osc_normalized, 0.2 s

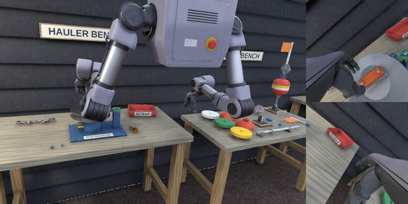R 330 -290 143, 0 0 -100, 100 0 0, 96, tips 15 -12 123, 26 105 124, 5 106 125, -16 106 122, -40 102 103. L 433 335 206, 0 0 -100, -100 3 0, 45, tips 15 -17 125, 23 -77 125, 5 -77 125, -11 -40 66, -27 -38 59. Base. Camera -737 455 580, 87 -39 -31, -39 -92 8

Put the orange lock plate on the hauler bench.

[0.000, 0.000, 0.000, 0.000, 0.000, 0.000, -1.00, 0.000, 0.000, 0.000, 0.000, 0.000, 0.000, 0.000, 0.000, 0.000, 0.000, 0.000, 0.000, 0.000, 0.000, 0.000, 0.022, -0.090, -0.092, 0.000, 0.000, 0.000, 0.04, 0.000, 0.000, 0.000, 0.000, 0.000, 0.000, 0.000, 0.000, 0.000, 0.000, 0.000, 0.000, 0.000, 0.000, 0.000, 0.000, 0.000, 0.000]
